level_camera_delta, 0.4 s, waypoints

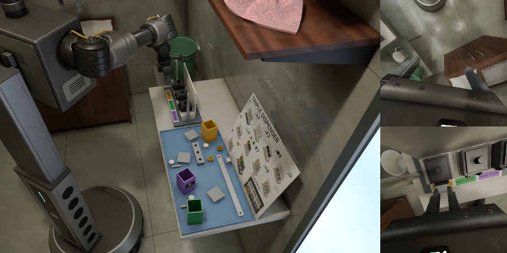R -100 997 1295, 15 99 -6, 22 -9 -97, 19. L -591 681 1484, 0 100 0, -88 0 47, 110. Camera 1941, 1 72 69, 100 -1 0

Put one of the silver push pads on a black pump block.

R500503500497500499490 L500500499
